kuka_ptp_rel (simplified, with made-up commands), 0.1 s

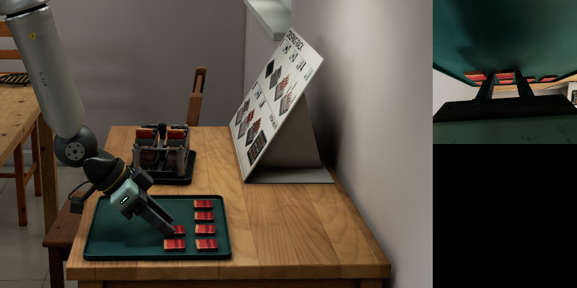R joints 36 47 11 119 -36 -29 2, 581 -182 21, 71 5 -71, -7 100 0, 41. Torso joints 582. Base. Camera 600 -1338 564, 6 95 -31, 100 -5 2

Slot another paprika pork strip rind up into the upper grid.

PTP_REL {A1 0.10, A2 0.01, A3 0.00, A4 0.10, A5 -0.07, A6 -0.11, A7 -0.03}
GRIP(37.6)
